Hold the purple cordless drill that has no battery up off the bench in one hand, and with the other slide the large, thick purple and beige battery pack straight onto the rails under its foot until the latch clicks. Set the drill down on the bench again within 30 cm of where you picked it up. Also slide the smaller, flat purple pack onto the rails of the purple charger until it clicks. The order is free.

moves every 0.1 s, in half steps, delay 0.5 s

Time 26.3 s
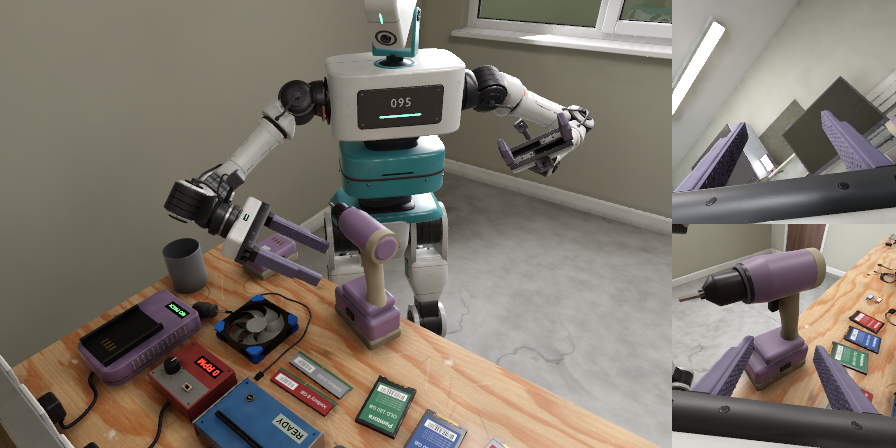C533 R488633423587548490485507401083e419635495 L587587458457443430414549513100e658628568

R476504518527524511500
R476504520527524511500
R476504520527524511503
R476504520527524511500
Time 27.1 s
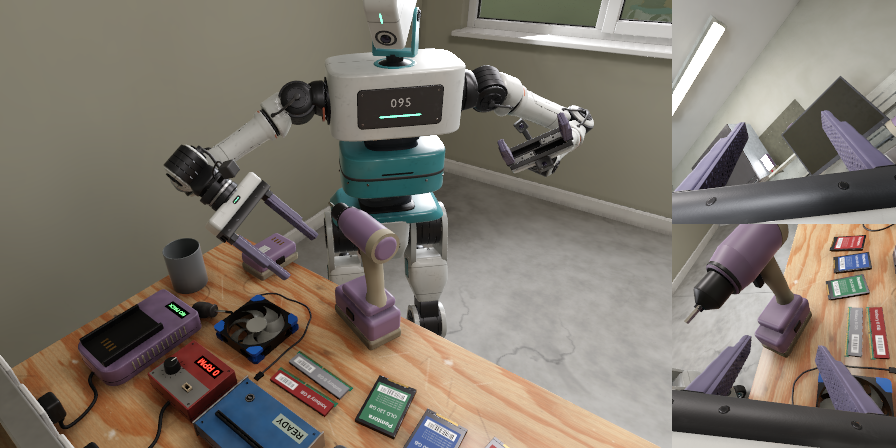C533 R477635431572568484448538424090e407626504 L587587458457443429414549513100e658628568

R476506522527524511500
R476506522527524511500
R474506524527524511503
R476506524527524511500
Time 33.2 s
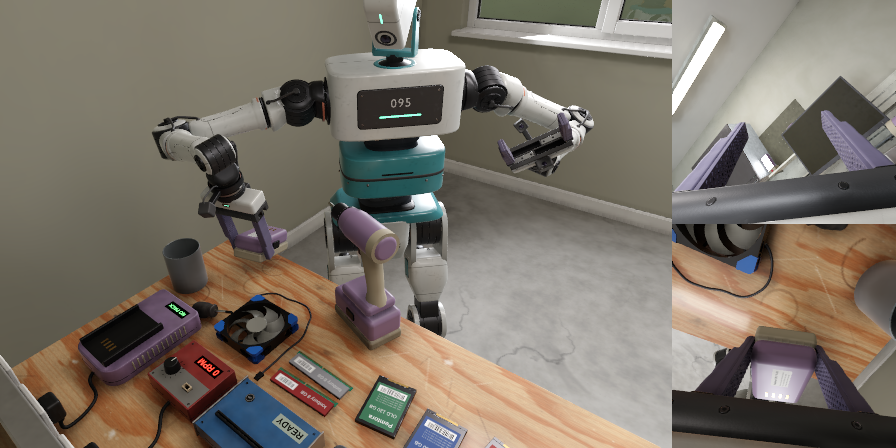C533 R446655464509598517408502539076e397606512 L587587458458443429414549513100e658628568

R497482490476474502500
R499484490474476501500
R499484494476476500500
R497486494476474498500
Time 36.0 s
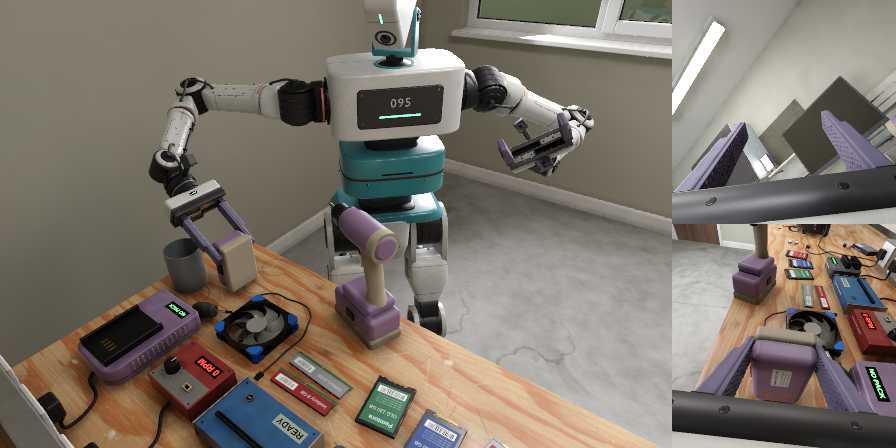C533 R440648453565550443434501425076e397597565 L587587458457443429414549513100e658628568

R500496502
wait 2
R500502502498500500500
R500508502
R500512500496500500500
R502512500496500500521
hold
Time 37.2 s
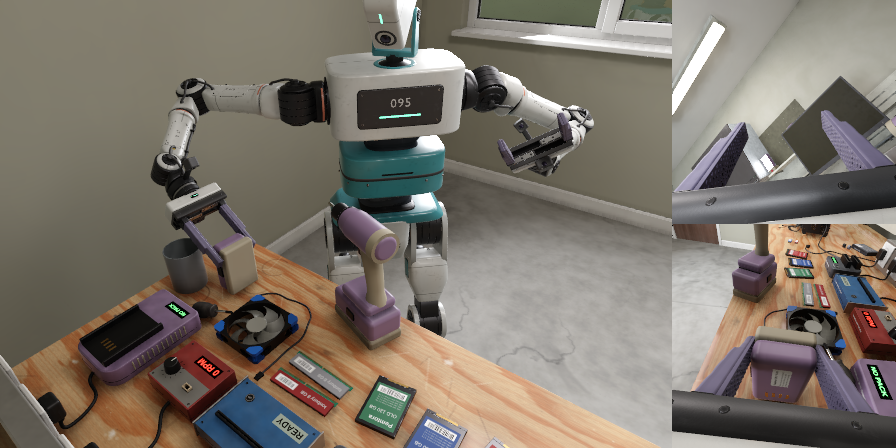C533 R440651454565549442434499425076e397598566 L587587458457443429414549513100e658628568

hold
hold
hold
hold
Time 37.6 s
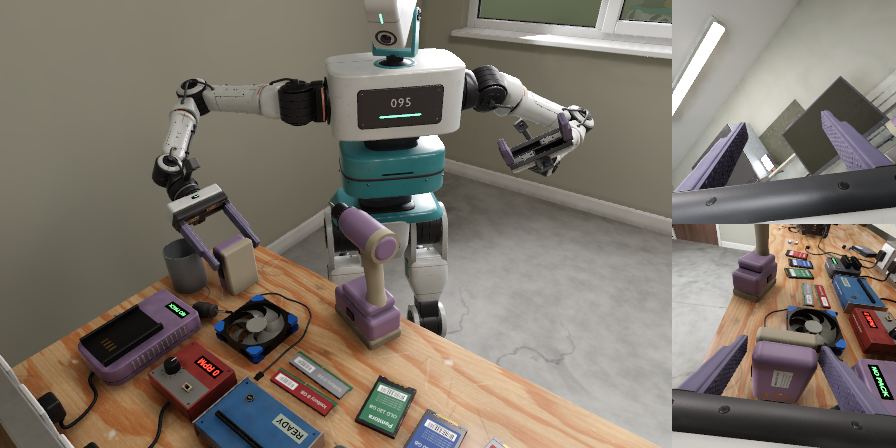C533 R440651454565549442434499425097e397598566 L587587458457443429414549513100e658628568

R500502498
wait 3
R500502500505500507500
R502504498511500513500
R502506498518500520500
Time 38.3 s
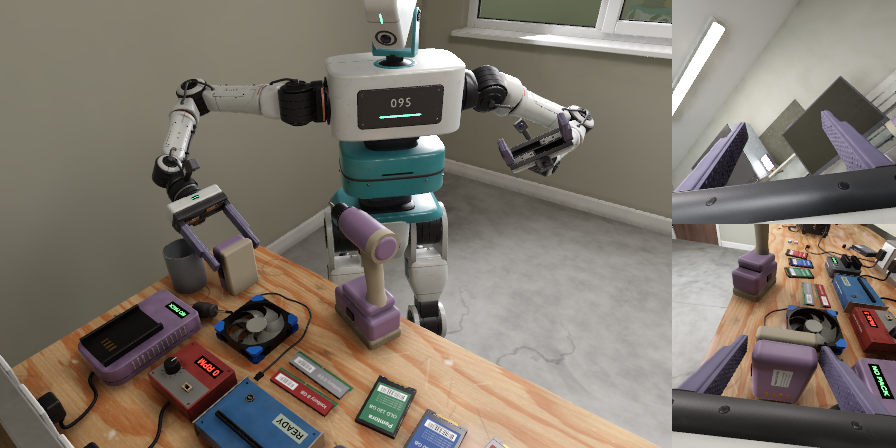C533 R440651454565549442434499425097e397598566 L587587458457443429414549513100e658628568

R502508498522500524500e491466469
R502510498524500526500e490472459
R502508498526500527500 Le502498498
R500508500526500527500e491480449
R502508500526500527500e491486445
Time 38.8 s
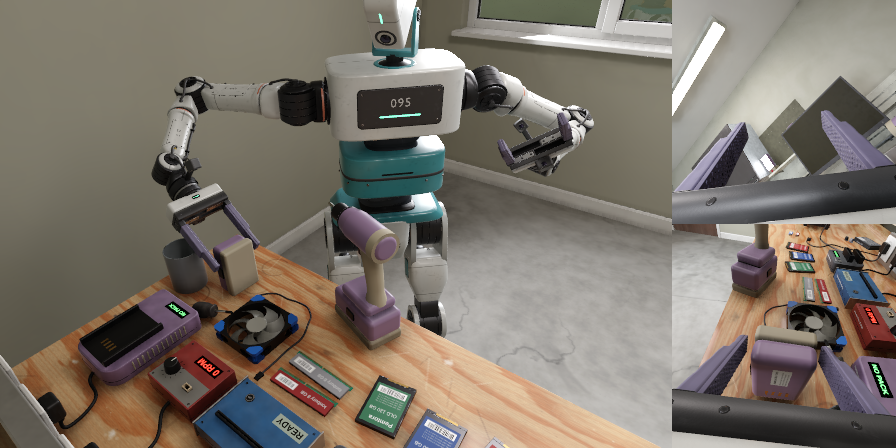C533 R440652453562554444434498425097e397596564 L587587458458443429414549513100e658628568

R500506500524500526500e492500439
R498506500524500526500
R498506500525502529500
R500506502525502529500
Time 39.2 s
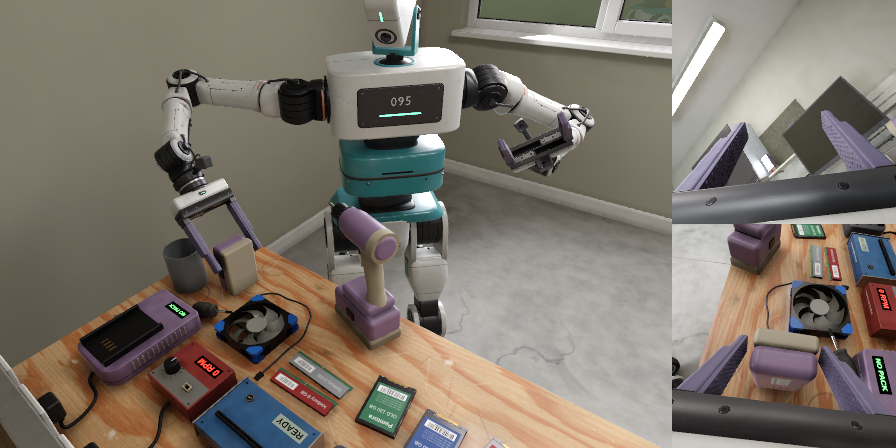C533 R440654453550574455434499425097e394590556 L587587458458443429414549513100e658628568

R500504500524500526500
R498504502526500527500
R498504502525500529500
R498502502525500529500
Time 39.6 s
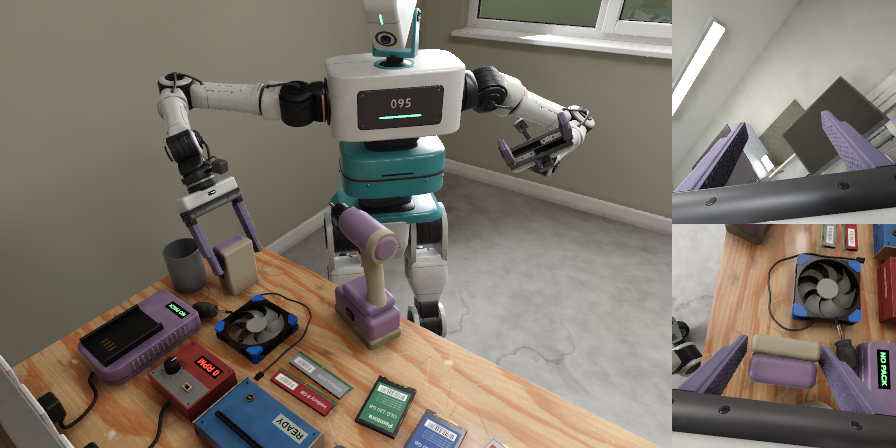C533 R440655453533589470435499424097e393589544 L587587458457443430414549513100e658628568

R498502502526500527500
R498500502526500527500
R498500502525500529500
R500500502525500529500e537502425
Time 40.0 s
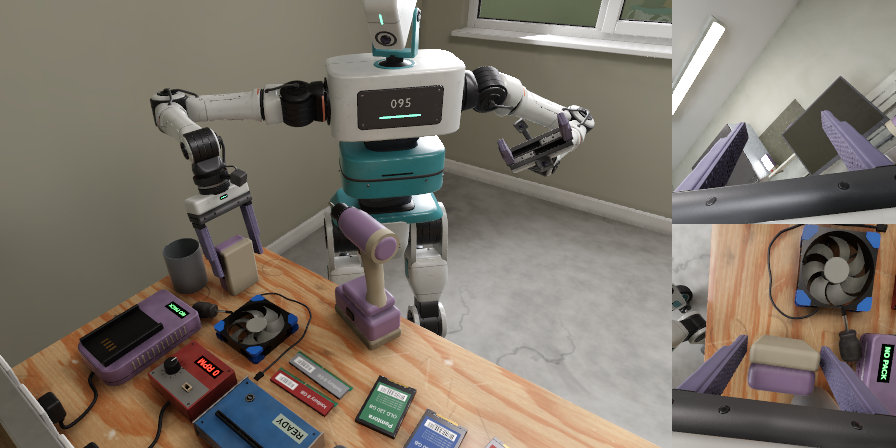C533 R440656453513598488434500425097e393595526 L587587458458443429414549513100e658628568

R502498502523500528500e539474429
R500496500524500526500e538456435
R500496500524500526500e542446442 Le500498500
R498496502522500524500e548446444
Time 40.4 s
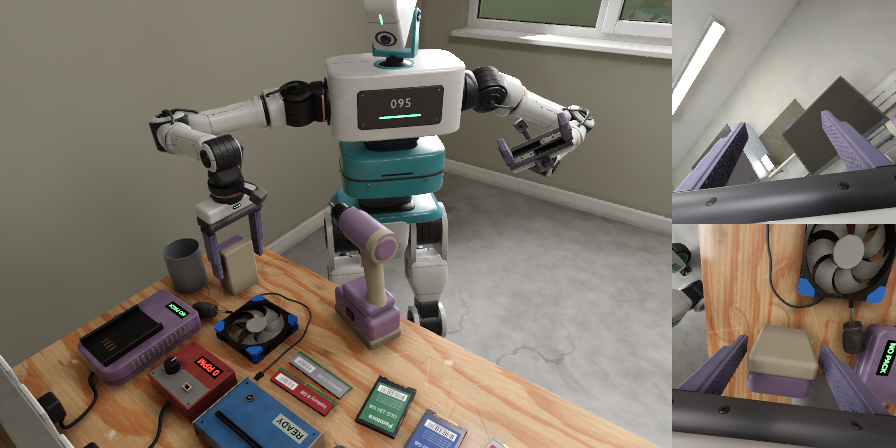C533 R440656454493600507434501425097e399601507 L587587458458443429414549513100e658628568

R498498502518500520500e540460458
R498498502513500513500e529474473
R498500500505500507500
R500500500502500502500
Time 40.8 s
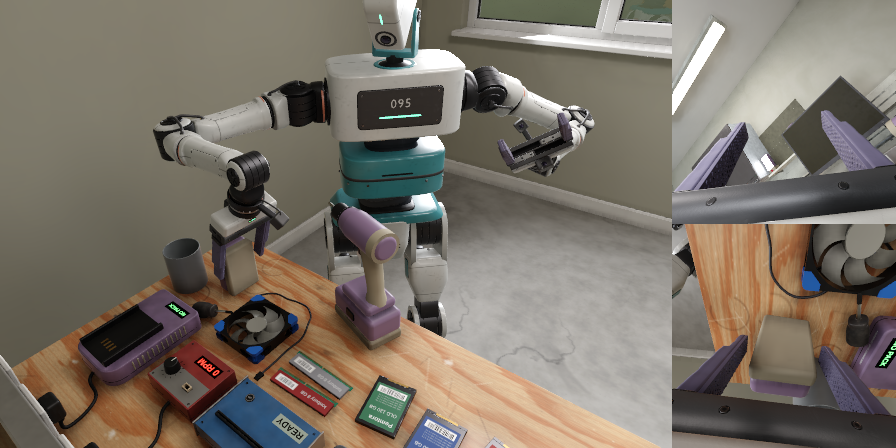C533 R440656454473593525434500425097e407598492 L587587458458443429414549513100e658628568

hold
R500500500500500500460
R500500500500500500460
R500500500500500500460
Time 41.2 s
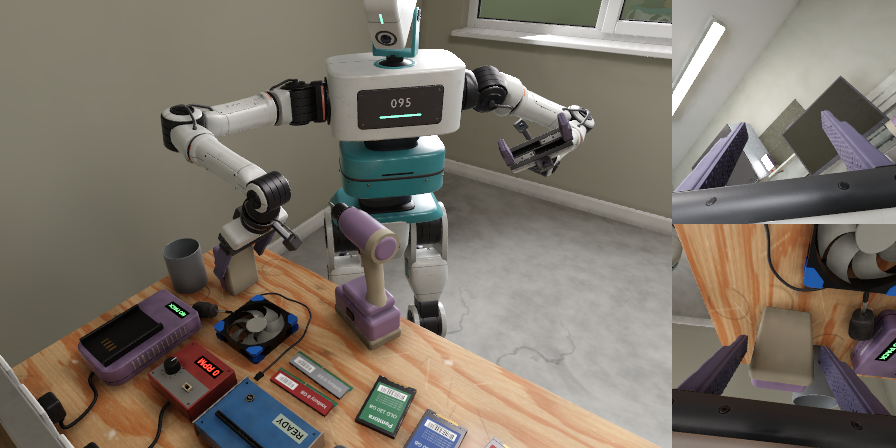C533 R439655454459583537434501425097e416588483 L587587458458443429414549513100e658628568

R500502500500500500460
R500502500500500500460
R500502500500500500490
R500502500500500500490
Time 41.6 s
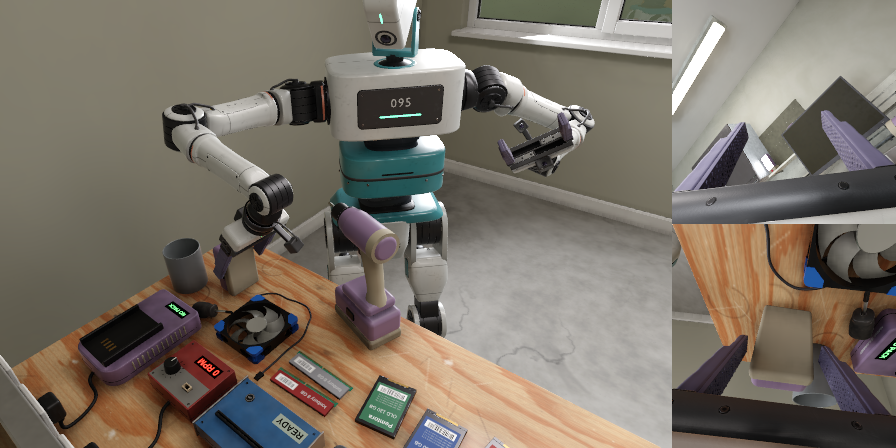C533 R439655454458583538434500425097e416588482 L587587458458443429414549513100e658628568

R500502500500500500490
hold
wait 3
R500478500496502498500e495482508
R498454500494508495500e490460517
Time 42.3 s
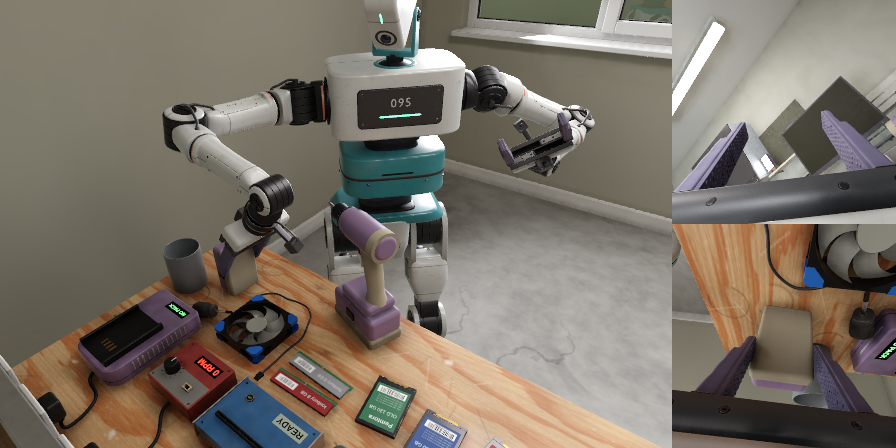C533 R439655454458582538434500425076e417588482 L587587458457443429414549513100e658628568

R496428500489516491500e481452530
R494416497483522488500e476456538
R490422497481524488500e473458546
R488434495479524488500e473462550
R489444493479524486500e475470548
R489448493479526486500
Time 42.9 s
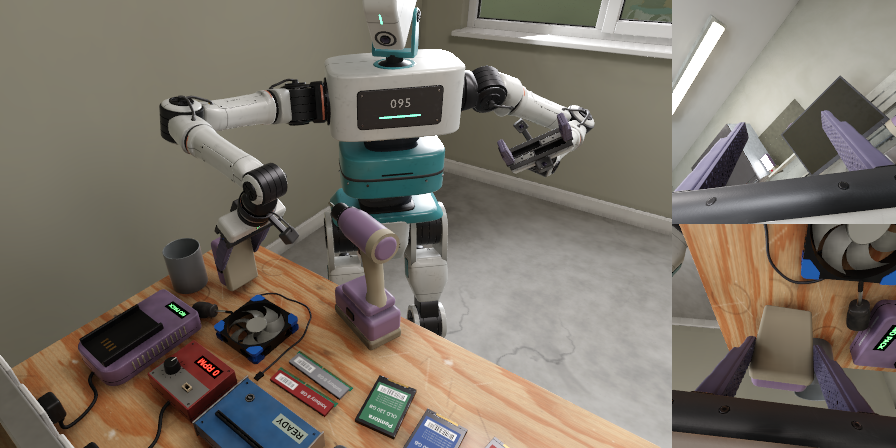C533 R439649454462585537430500428076e415584484 L587587458457443429414549513100e658628568

R487456493479526488500
R487462491477526490500
R485466488475524491500
R483472488475524491500
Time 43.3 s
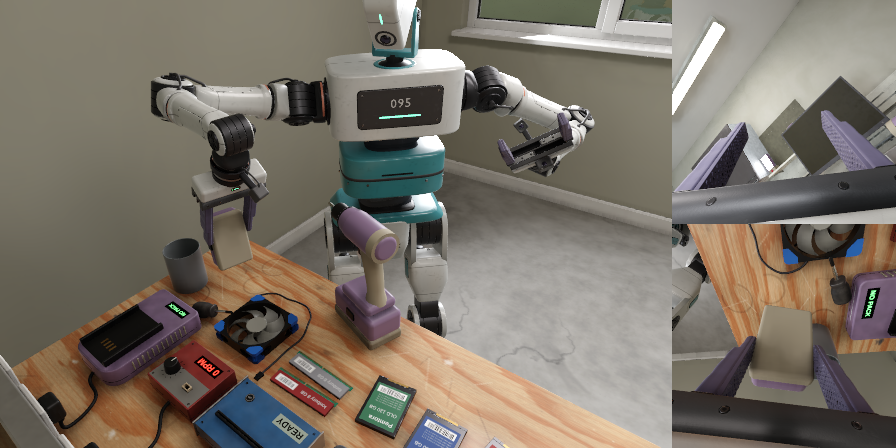C533 R437634453478593528419498442076e409576494 L587587458457443429414549513100e658628568

R483478488477526492500
R483484486475526493500
R481490484474524495500
R479494484474524495500
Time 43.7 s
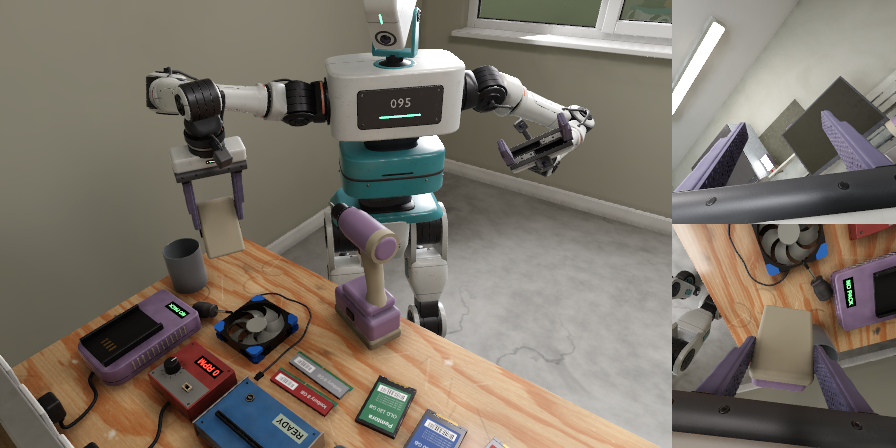C533 R434626451492599514409498460076e403576503 L587587458457443429414549513100e658628568

R479498484474526495500
R479500484474526497500
R480502482474524499500
R480504480474524501500
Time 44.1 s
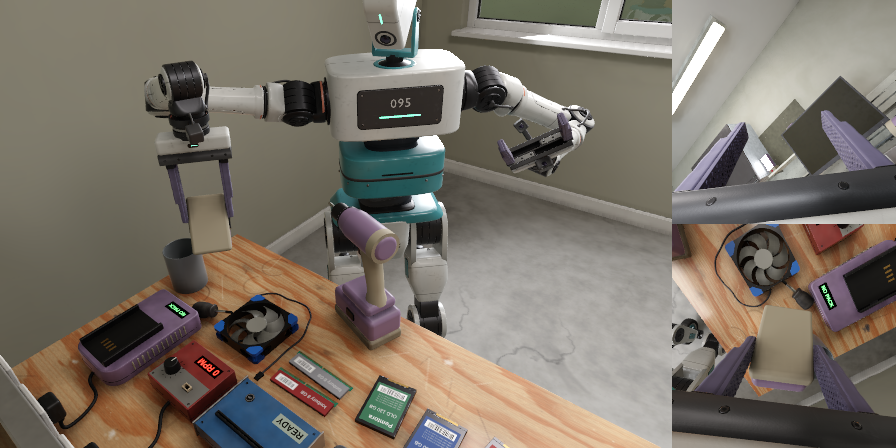C533 R430622448498600495402497478076e398581512 L587587458457443429414549513100e658628568

R478506480474526503500
R476508480474526503500
R478508480474524503500
R478510480473524505500
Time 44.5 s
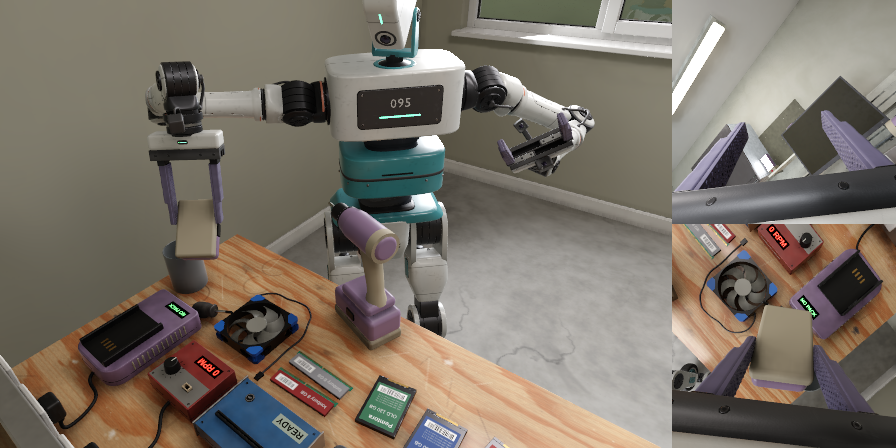C533 R425623444498597476400497498076e395588519 L587587458457443429414549513100e658628568

R478514480475524508500
R478514480475524508500
R478516480475526508500
R478520478473526509500
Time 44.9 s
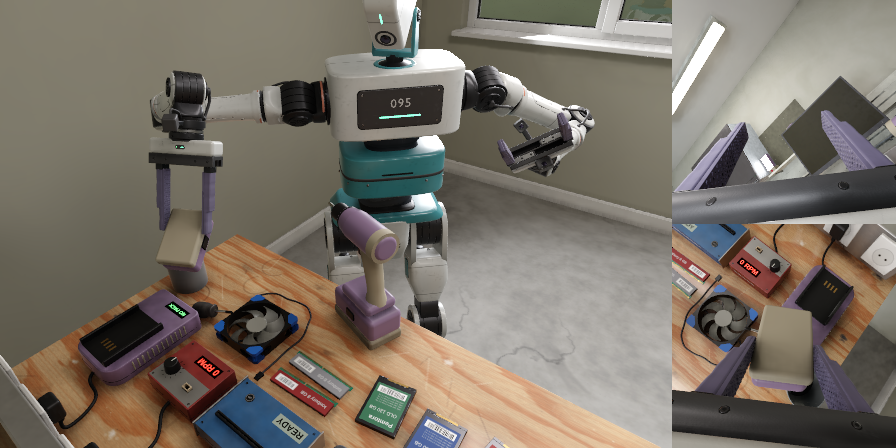C533 R420625439489590458402497518076e393595526 L587587458457443429414549513100e658628568

R476526480473524509500
R478532482475524510500
R481544484479522510500
R487552485481518510500
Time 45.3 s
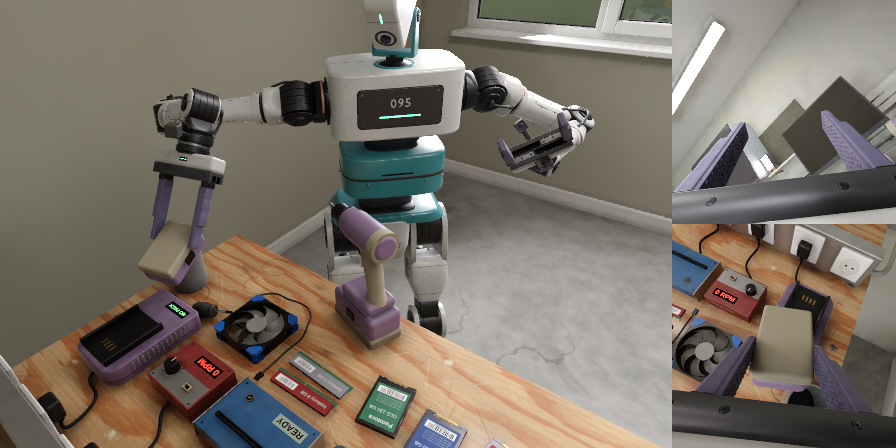C533 R415629434476580445407497537076e393599531 L587587458457443429414549513100e658628568

R491550491485514509500
R496540496489510505500
R498520498
R500502500498502502500
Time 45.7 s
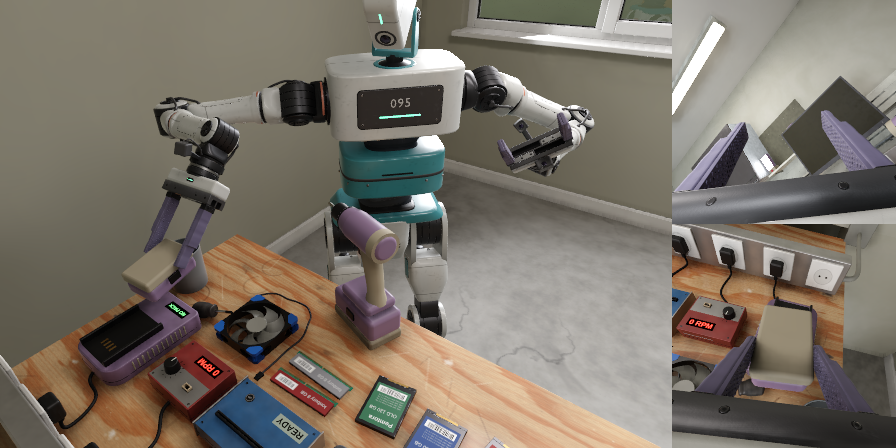C533 R410636430459566437416499554076e392600532 L587587458457443429414549513100e658628568

hold
hold
hold
hold
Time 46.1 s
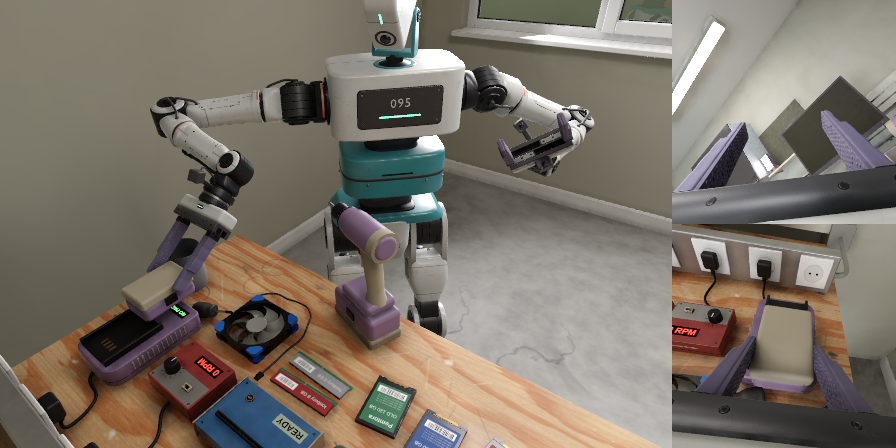C533 R409647428450558436421501562076e393598527 L587587458457443429414549513100e658628568

R498502498
R497508494500500504500
R497512494
R499508494
R498502498
R500498500
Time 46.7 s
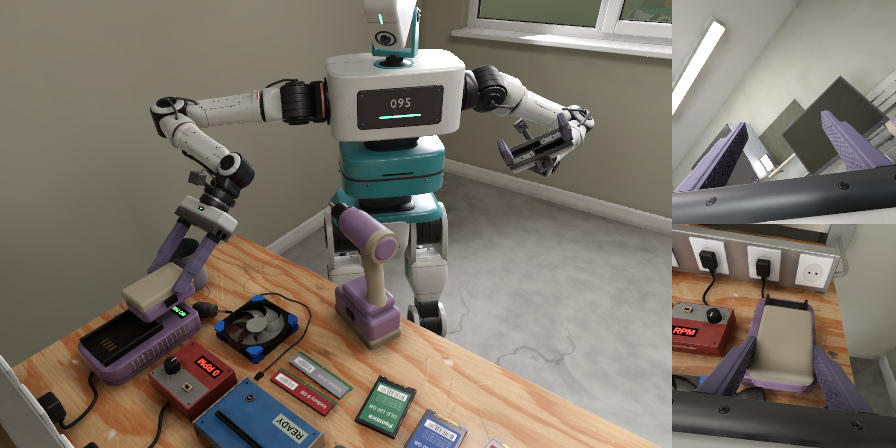C533 R409647428450558436422501562076e393598527 L587587458457443429414549513100e658628568

hold
hold
hold
hold
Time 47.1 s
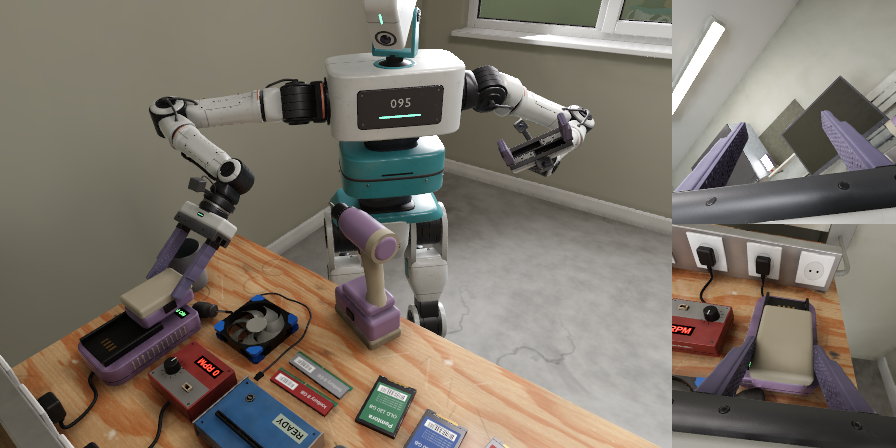C533 R408650426449558436422500562076e393597525 L587587458457443429414549513100e658628568

R502494502
hold
R502494500
R502494500
hold
R500496502498500502500
R495498493
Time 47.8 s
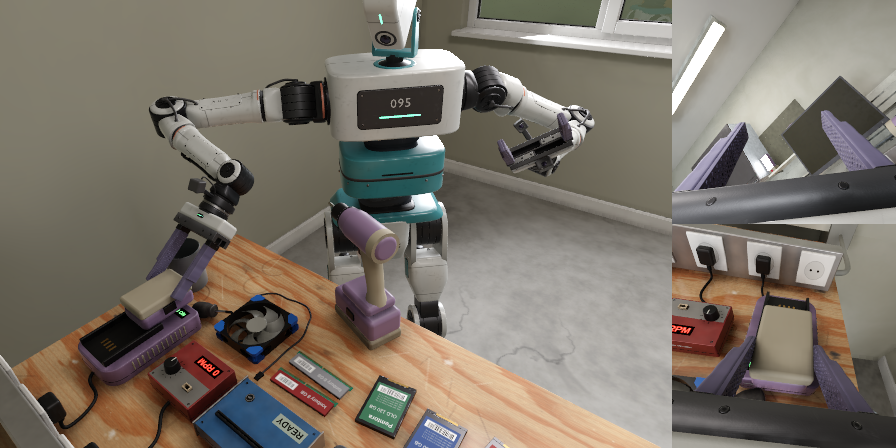C533 R408650426449558436422500562076e393597525 L587587458457443429414549513100e658628568

R482500478
R471500465
R468500459
R466498456
R466496456
R469496463
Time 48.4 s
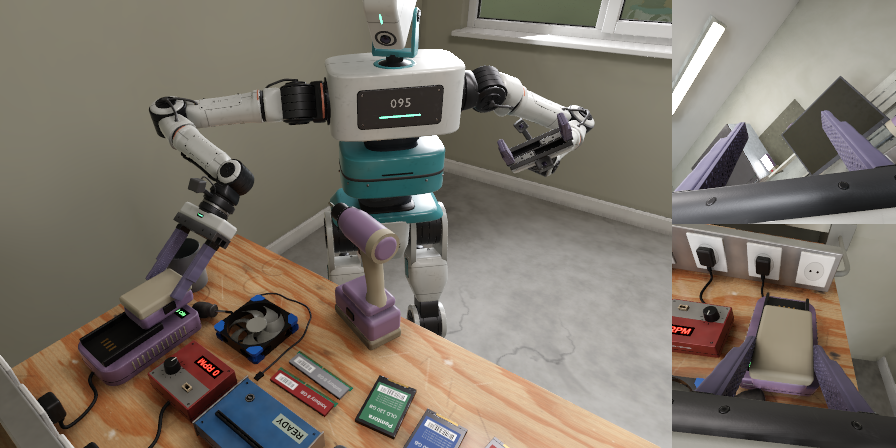C533 R407650426449557436422500562076e393597524 L587587458457443429414549513100e658628568

R477496472
R484496480
R489496485
R495494493
